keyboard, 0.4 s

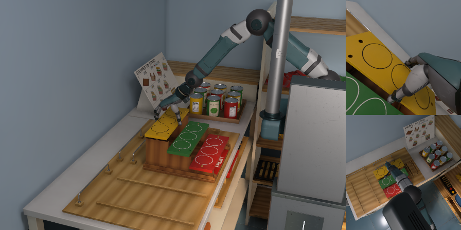R -12 788 1689, 2 100 2, -95 2 32, 93, tips 15 -7 124, 21 101 125, 4 100 125. Base. Camera 969, 0 41 91, 100 -1 0

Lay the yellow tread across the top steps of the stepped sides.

> a1 f4 s1 x15
